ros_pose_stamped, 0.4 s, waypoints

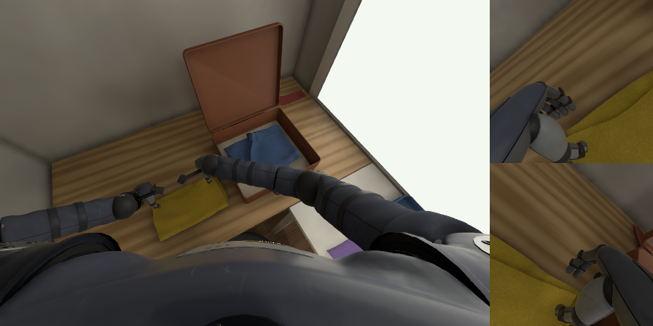R 424 170 857, -15 -1 -99, 84 52 -14, 50, tips 15 14 124, 24 79 126, 6 79 125, -10 40 67, -21 39 60. L 323 359 856, -10 -12 -99, -90 -41 14, 49, tips 15 -15 124, 21 -79 125, 4 -80 125, -13 -80 122, -28 -82 110. Base. Head 0 63. Camera 113 0 1588, 45 0 -89, 0 -100 0
right_pose: {position: {x: 0.4239, y: 0.1700, z: 0.8568}, orientation: {x: -0.489, y: -0.869, z: 0.042, w: 0.064}}
right_gripper: {position: 0.0497}
right_thumb: {thumb_x: 0.0148, thumb_y: 0.0145, thumb_z: 0.1243}
right_index: {index_x: 0.0238, index_y: 0.0790, index_z: 0.1257}
right_middle: {middle_x: 0.0064, middle_y: 0.0795, middle_z: 0.1254}
right_ring: {ring_x: -0.0098, ring_y: 0.0400, ring_z: 0.0665}
right_little: {little_x: -0.0213, little_y: 0.0390, little_z: 0.0600}
left_pose: {position: {x: 0.3226, y: 0.3593, z: 0.8558}, orientation: {x: 0.839, y: -0.538, z: -0.009, w: 0.076}}
left_gripper: {position: 0.0494}
left_thumb: {thumb_x: 0.0150, thumb_y: -0.0149, thumb_z: 0.1244}
left_index: {index_x: 0.0211, index_y: -0.0790, index_z: 0.1254}
left_middle: {middle_x: 0.0039, middle_y: -0.0797, middle_z: 0.1253}
left_ring: {ring_x: -0.0125, ring_y: -0.0802, ring_z: 0.1218}
left_little: {little_x: -0.0280, little_y: -0.0819, little_z: 0.1096}
base: {forward: 0.0000, left: 0.0000, turn_left: 0.000}
head: {pan: -0.001, tilt: 1.099}

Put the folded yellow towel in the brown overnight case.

right_pose: {position: {x: 0.4254, y: 0.1701, z: 0.8460}, orientation: {x: -0.493, y: -0.867, z: 0.040, w: 0.060}}
right_gripper: {position: 0.0457}
right_thumb: {thumb_x: 0.0148, thumb_y: 0.0157, thumb_z: 0.1243}
right_index: {index_x: 0.0238, index_y: 0.0778, index_z: 0.1257}
right_middle: {middle_x: 0.0064, middle_y: 0.0785, middle_z: 0.1254}
right_ring: {ring_x: -0.0098, ring_y: 0.0400, ring_z: 0.0655}
right_little: {little_x: -0.0213, little_y: 0.0390, little_z: 0.0590}
left_pose: {position: {x: 0.3221, y: 0.3590, z: 0.8454}, orientation: {x: 0.840, y: -0.538, z: -0.006, w: 0.073}}
left_gripper: {position: 0.0460}
left_thumb: {thumb_x: 0.0149, thumb_y: -0.0157, thumb_z: 0.1244}
left_index: {index_x: 0.0211, index_y: -0.0780, index_z: 0.1254}
left_middle: {middle_x: 0.0039, middle_y: -0.0785, middle_z: 0.1253}
left_ring: {ring_x: -0.0125, ring_y: -0.0782, ring_z: 0.1218}
left_little: {little_x: -0.0280, little_y: -0.0799, little_z: 0.1096}
